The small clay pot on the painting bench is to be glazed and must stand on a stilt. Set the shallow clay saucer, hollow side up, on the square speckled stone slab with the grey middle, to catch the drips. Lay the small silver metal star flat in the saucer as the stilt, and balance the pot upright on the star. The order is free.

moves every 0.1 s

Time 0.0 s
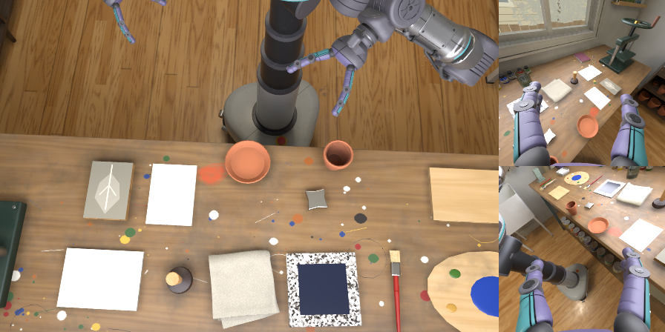C573 R448674381568559457437518424083t500450596i508549597m492549597e448625441 L525645328431538438432495573083t500550596i508451597m492451597e598664353

hold
L499507493502499500500t500496500i500504500m500504500
L498518482506498501500t500493500i500507500m500507500
L496532476510496501500t500490500i500510500m500510500
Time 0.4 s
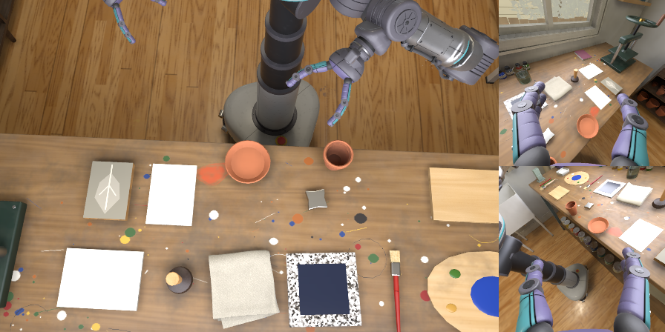C573 R448674381568559457437518424083t500450596i508549597m492549597e448625441 L525649325432540439431492572080t500546596i508455597m492455597e599664354

L493544477513495501500t500489500i500510500m500510500
L492551483515494502500t500491500i500511500m500511500
L492553489516494502500t500493500i500511500m500511500
L493554495516494502500t500495500i500511500m500511500
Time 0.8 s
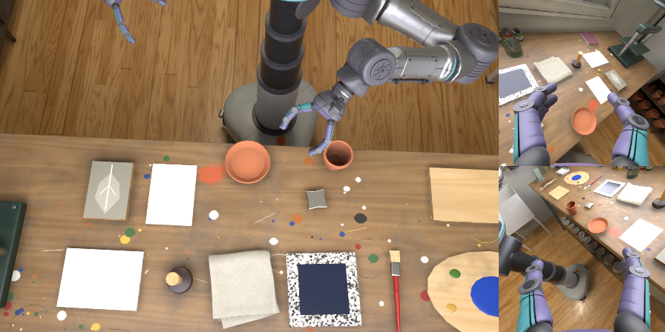C573 R448674381568559457437518424083t500450596i508549597m492549597e448625441 L521673316436553444425474561054t500534596i508469597m492469597e600665356

L493555499516493502500t500495500i500511500m500511500
L492555503517493501500t500494500i500511500m500511500
L492555506517494501500t500493500i500512500m500512500
L493554509516494502500t500492500i500506500m500506500
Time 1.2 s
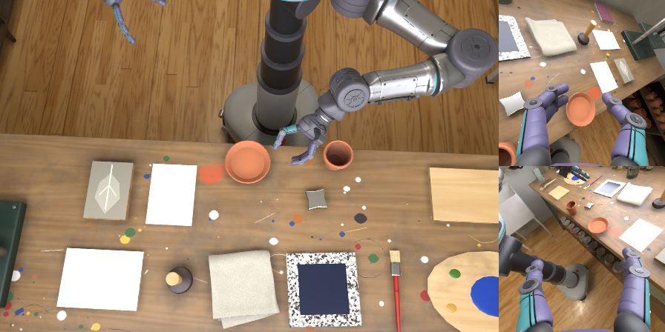C573 R448674381568559457437518424083t500450596i508549597m492549597e448625441 L518697318440564452421459545034t500527596i508482597m492482597e598666353

L494553511516494502500t500492500i500506500m500506500
L494546510514495501500t500491500
L495535508510496501500t500494500
L497521505506497501500t500494500
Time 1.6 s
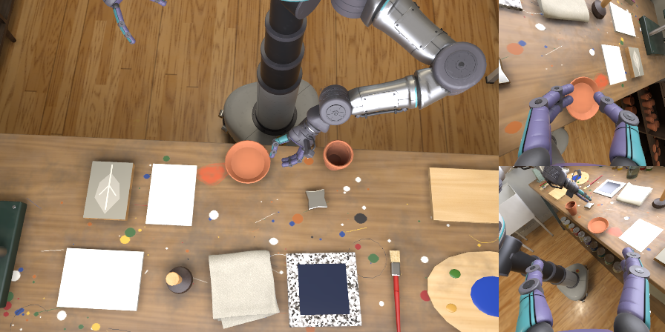C573 R448674381568559457437518424083t500450596i508549597m492549597e448625441 L516714322441571460419451531021t500518597i508486597m492486597e593666348

L500508503t500496499i500503499m500503499
L500501501501500500500t500491497i500507498m500507498
Lt500498500i500500499m500500499
Li500498500m500498500
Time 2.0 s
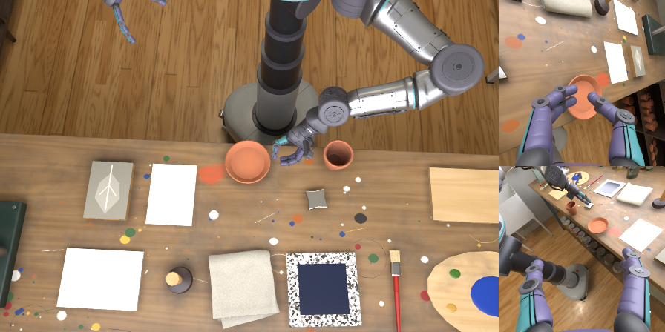C573 R448674381568559457437518424083t500450596i508549597m492549597e448625441 L516715322442571461419450530012t500512595i508489596m492489596e593667348

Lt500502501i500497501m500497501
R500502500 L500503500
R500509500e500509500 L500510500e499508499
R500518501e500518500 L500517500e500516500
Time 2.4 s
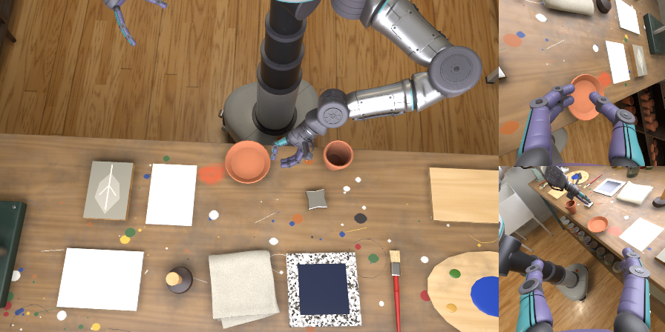C573 R448677381568559457437518424083t500450596i508549597m492549597e447626441 L516719322442571461419450530016t500514596i508487597m492487597e592668347

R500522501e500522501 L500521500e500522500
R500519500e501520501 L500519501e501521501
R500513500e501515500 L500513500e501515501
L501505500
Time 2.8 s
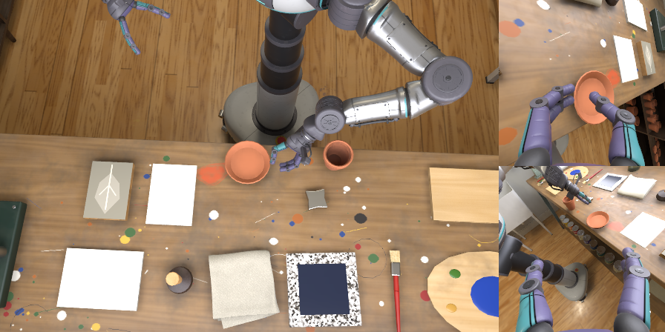C573 R448684381568559458437518424083t500450596i508549597m492549597e448635441 L516726322442571461419450530016t500514596i508487597m492487597e592676347

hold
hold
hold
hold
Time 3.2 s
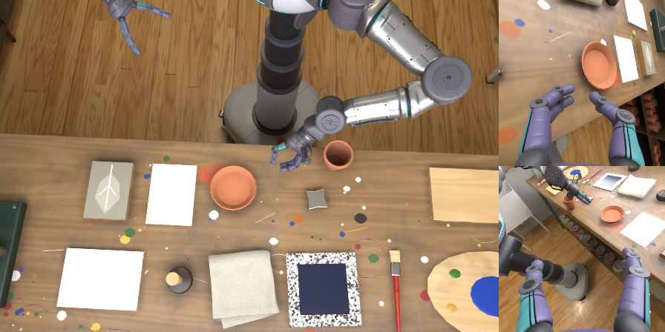C573 R448684381568559457437518424083t500450596i508549597m492549597e448635441 L516725322442571461419450530016t500514596i508487597m492487597e593676348

hold
L491500487500494500500
L483501475499489500500
L481502472499489500500
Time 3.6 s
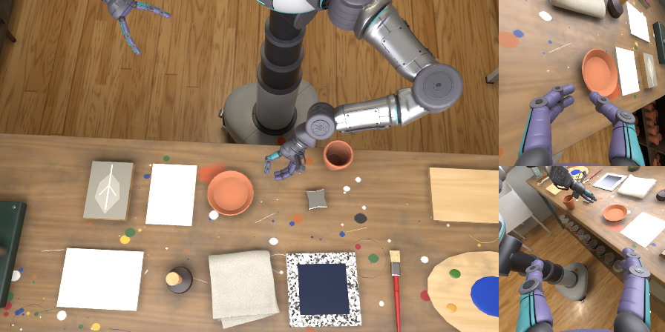C573 R448684381568559457437518424083t500450596i508549597m492549597e448635441 L511726316446571455416450522016t500514596i508487597m492487597e588676343

L485501477499490500500
L491500487
L497499495500498500500
hold
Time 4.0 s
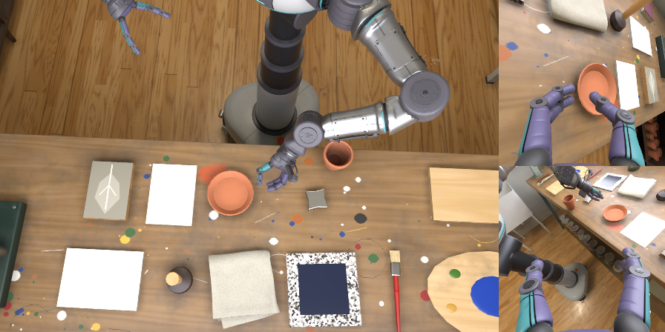C573 R448684381568559457437518424083t500450596i508549597m492549597e448635441 L508726310449571451415450516016t500514596i508487597m492487597e581676339

hold
L494510496
L487520492
L484525492
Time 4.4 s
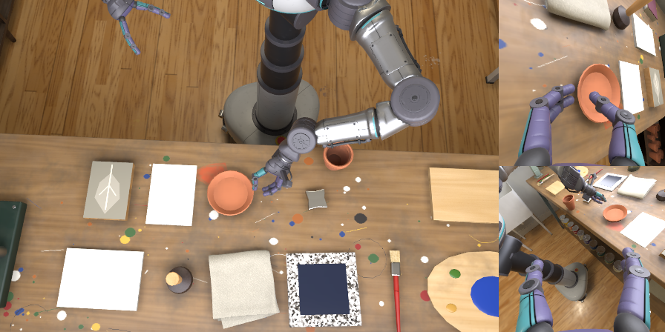C573 R448684381568559457437518424083t500450596i508549597m492549597e448635441 L505731308449571451415450516016t500514596i508487597m492487597e577677337

L485524494
L488520497
L492515499
L496508500
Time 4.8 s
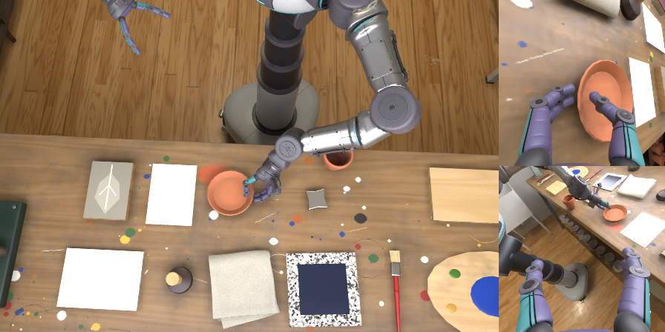C573 R448684381568559457437518424083t500450596i508549597m492549597e448635441 L500739307449571451415450516015t500514596i508487597m492488596e569680334

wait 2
Lt500498500i500502500m500500501
Lt500495500i500505500m500504501
Lt500495500i500505500
Lt500495500i500505500m500505500
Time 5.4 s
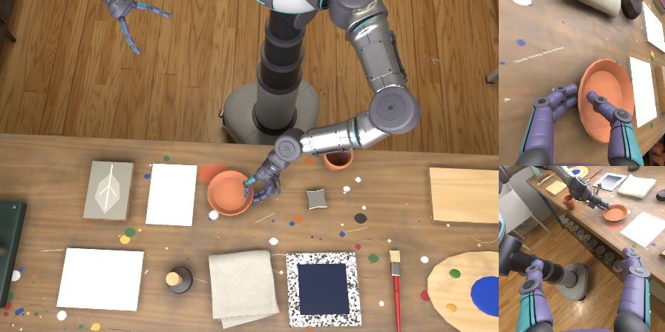C573 R448684381568559457437518424083t500450596i508549597m492549597e448635441 L500740307449571451415450516008t500510596i508490597m492491597e569680334

Lt500495500i500505500m500506500
Lt500495500i500505500m500501500
Lt500500499i500506500
Lt500494497i500503498m500506497
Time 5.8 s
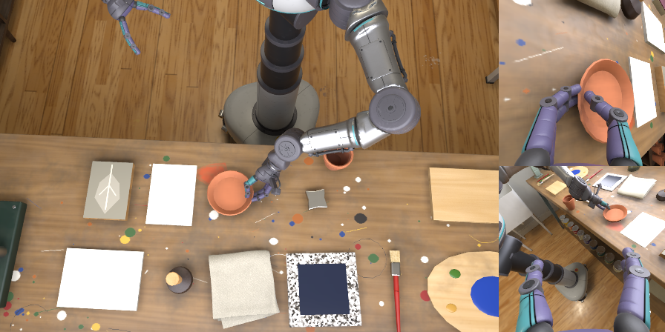C573 R448684381568559457437518424083t500450596i508549597m492549597e448635441 L500739307449571451415450516004t500509597i508495598m492492598e569680334

Lt500486493i500509495m500513494
Lt500479488i500513492m500517492
L500498500t500479486i500515491m500515492
L501490500t500480487
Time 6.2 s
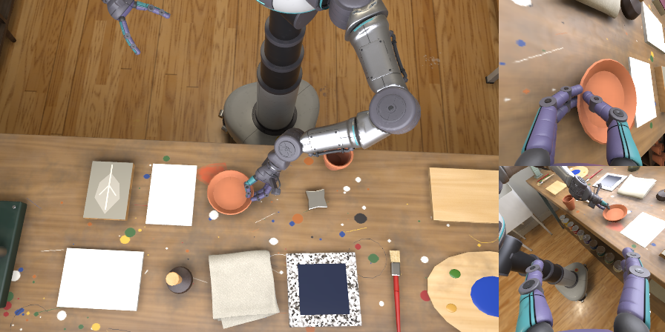C573 R448684381568559457437518424083t500450596i508549597m492549597e448635441 L500739307449571451415450516000t500506596i508495596m492494597e569680334

L503479498500499500500m500516491
L510472491500496500500m500517491
L519471483500492500500
L528482474500488501500
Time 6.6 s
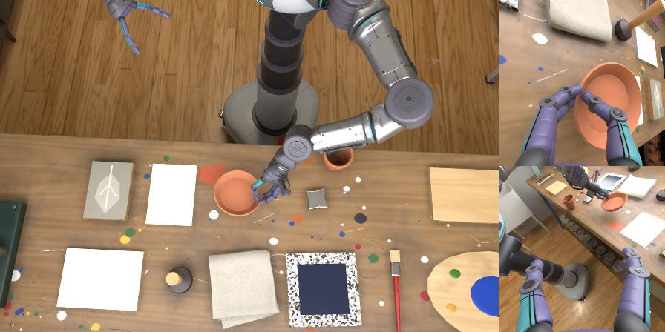C573 R448684381568559457437518424083t500450596i508549597m492549597e448635441 L506728302453571447414450509000t500505595i508495596m492494597e575676336

L535494468500485501500
L539500465500484500500
L539501464500484500500
L538502465499484500500
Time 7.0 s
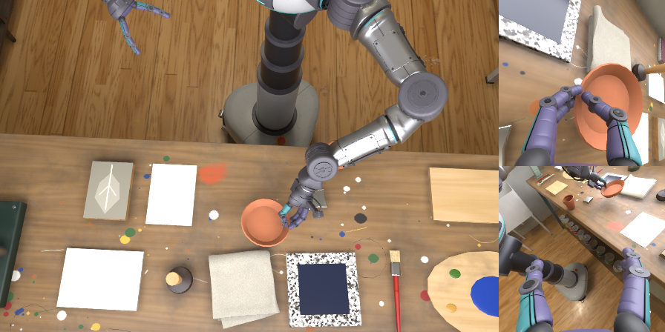C573 R448684381568559457437518424083t500450596i508549597m492549597e448635441 L522728286467571438414450489000t500505595i508495596m492494597e580676339

L539502465499483500500t500482489
L539502464500483500500
L538502464500484500500
L537501466500485500500
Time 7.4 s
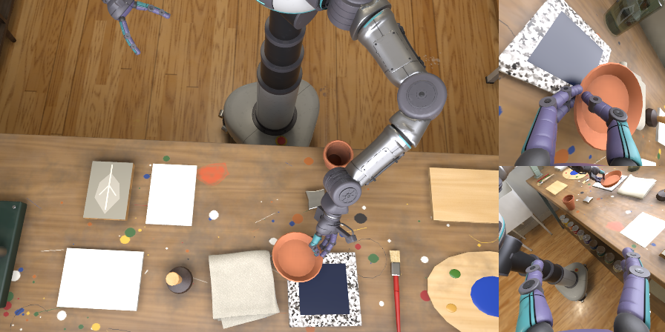C573 R448684381568559457437518424083t500450596i508549597m492549597e448635441 L539729271483571432419450469000t500505595i508495596m492494597e580676338

L536501468500485500500
L529501474500488500500
L521500481499491500500
L511499490499495500500
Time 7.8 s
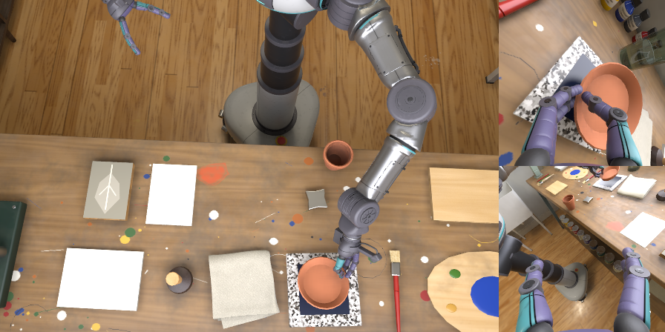C573 R448684381568559457437518424083t500450596i508549597m492549597e448635441 L550730261494571429425450456000t500505595i508495596m492494597e576676336

hold
L500500500
hold
hold
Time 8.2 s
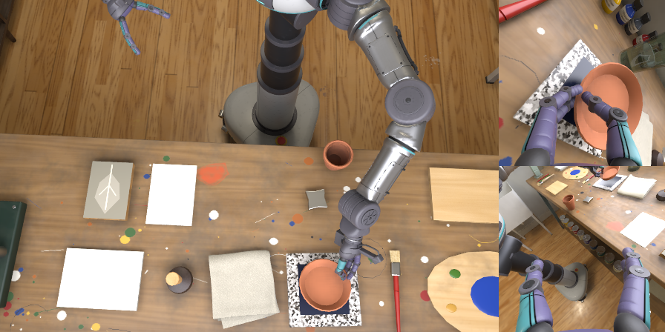C573 R448684381568559457437518424083t500450596i508549597m492549597e448635441 L551730260494571429425450456000t500505595i508495596m492494597e575676336

L501502499504500498500
L501504497508500497500
L501505496509500496500t500483490i500516491m500518490
L501506496509500496500
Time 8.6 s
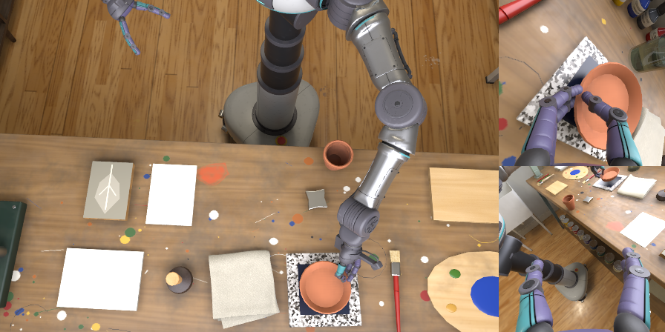C573 R448684381568559457437518424083t500450596i508549597m492549597e448635441 L551732259498578437423459451000t500505595i508495596m492494597e571677334

L501507496509500496500
L501508497508500497500
L500508499505500499500
L500508500
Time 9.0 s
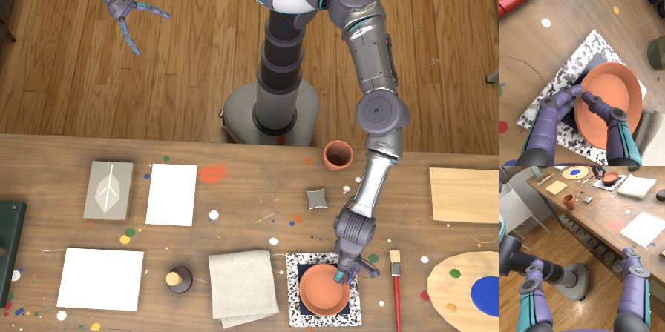C573 R448684381568559457437518424083t500450596i508549597m492549597e448635441 L551735258501584445422466448000t500506595i508495596m492494597e563680333

L501505500
L500502500
hold
hold
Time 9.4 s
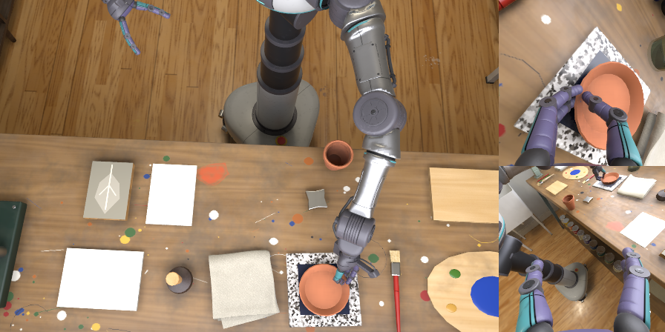C573 R448684381568559457437518424083t500450596i508549597m492549597e448635441 L551737258501584445422466448000t500506595i508495596m492495597e562681332

L500500501t500486493i500512494m500513493
Lt500495498i500504498m500505498
L501500500t500501500i500499500m500499500
hold
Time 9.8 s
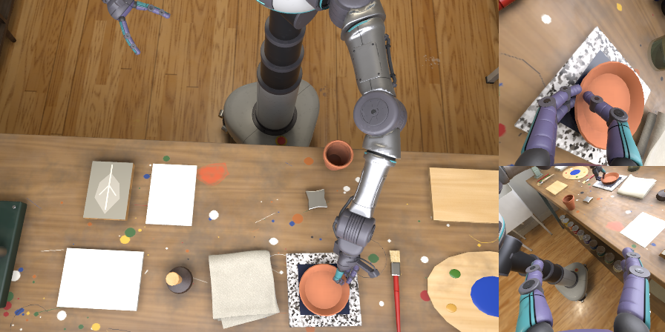C573 R448684381568559457437518424083t500450596i508549597m492549597e448635441 L551737258501584445422466448002t500507596i508494597m492494597e562681332

Li500499500m500499500
Lt500500499m500499500
L500498501t500503500i500497500m500497500
L501495501t500507500i500493500m500492500
L503487501t500511500i500490500m500490499
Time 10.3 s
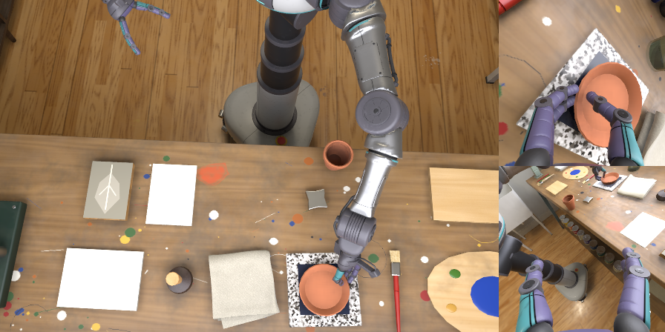C573 R448684381568559457437518424083t500450596i508549597m492549597e448635441 L551736258501584445422466448009t500510596i508491597m492490597e563680333

L503480504500500499500t500512500i500488500m500489499
L499475512500502496500t500512500i500488500m500489500e524485505
L494475522499505494500t500511500i500488500m500488500
L491484533496508490500t500512500i500488500m500488500
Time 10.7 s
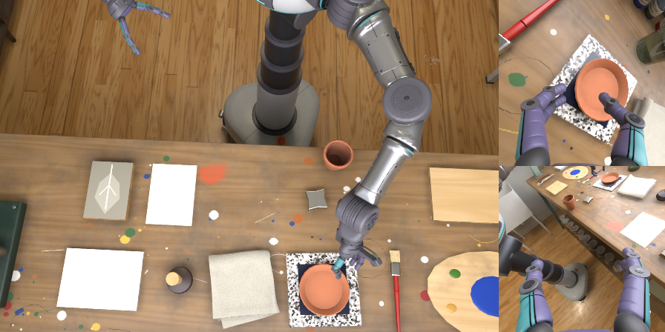C573 R448684381568559457437518424083t500450596i508549597m492549597e448635441 L551726265503583444417471452039t500526596i508476597m492476597e573674335

L488495542495510488500t500510500i500489500m500489500
L486501545495511487500t500506500m500493500
L485503546495512486500
L485504547495512486500
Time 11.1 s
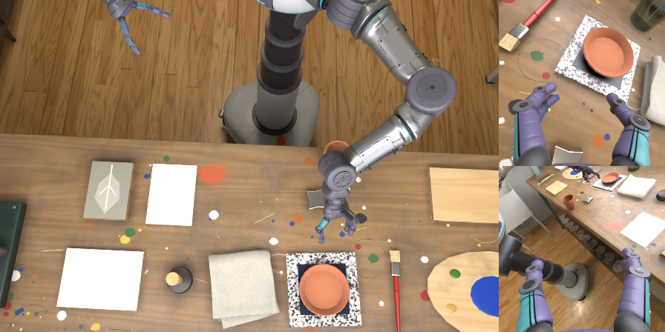C573 R448684381568559457437518424083t500450596i508549597m492549597e448635441 L545726284510576436406485468055t500534596i508467597m492467597e584675340

L486504547495511486500
L487505546496511486500
L487504543496511487500
L490503535497509490500
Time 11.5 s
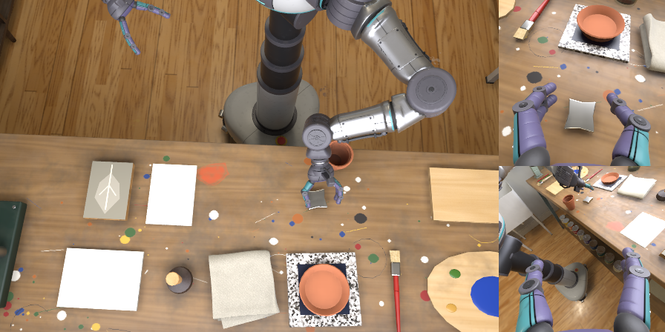C573 R448684381568559457437518424083t500450596i508549597m492549597e448635441 L540728303513570429401503484056t500534596i508467597m492467597e585676341

L493502525498506493500
L496501513499503496500
L499501505
hold
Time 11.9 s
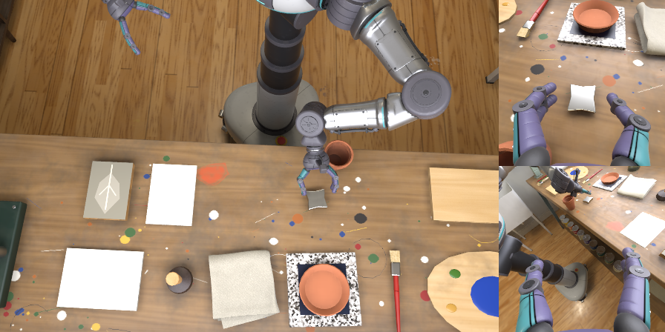C573 R448684381568559457437518424083t500450596i508549597m492549597e448635441 L538728308514568428401507487056t500534596i508467597m492467597e583676340

hold
L500510498
L500519496
L500523496
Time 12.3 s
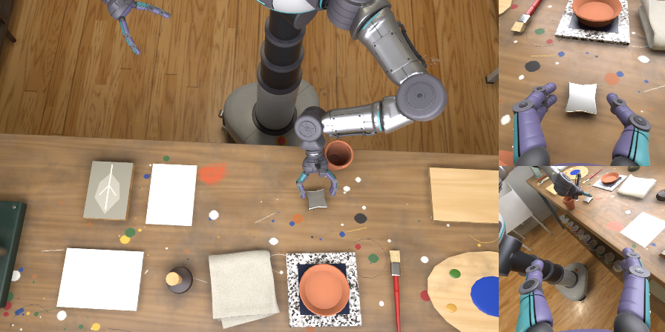C573 R448684381568559457437518424083t500450596i508549597m492549597e448635441 L538734307514568428401507487056t500534596i508467597m492467597e581676339

L501522497
L501518498
L501513498
L500507499
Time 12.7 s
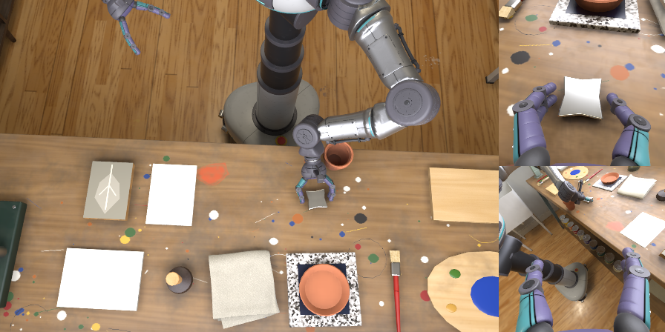C573 R448684381568559457437518424083t500450596i508549597m492549597e448635441 L539741305514568428401507487056t500534596i508467597m492467597e577677337

hold
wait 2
Lt500495500i500503500m500503500
Lt500491500i500506500m500507500
Lt500489500i500510500m500510500
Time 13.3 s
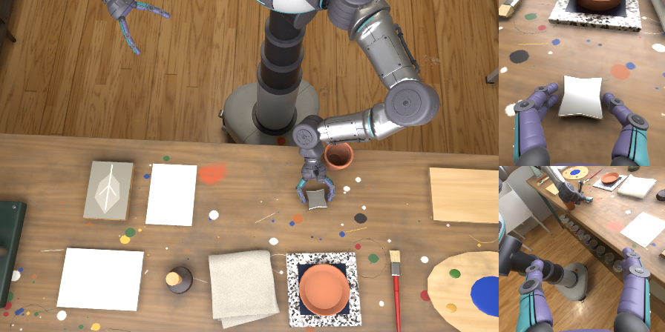C573 R448684381568559457437518424083t500450596i508549597m492549597e448635441 L539741306514568428401507487047t500528596i508470597m492470597e576677337

Lt500491500i500511500m500512500
Lt500502500i500501500m500505500
Lt500497499i500505499m500506499
Lt500487497i500511498m500511498
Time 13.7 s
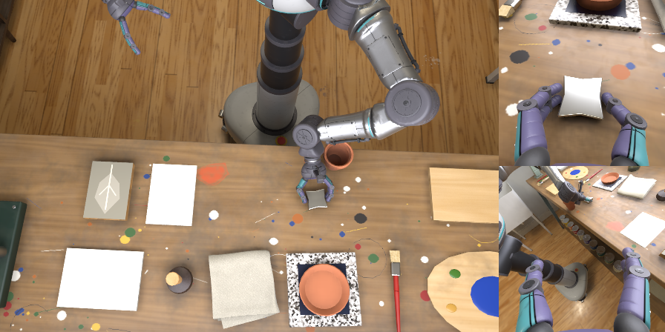C573 R448684381568559457437518424083t500450596i508549597m492549597e448635441 L539741306514568428401507487043t500528596i508474597m492473597e576677337

Lt500480495i500515497m500515497
L500495500
L500486499t500477493i500515497m500520496
R501499500 L501476494500501500500
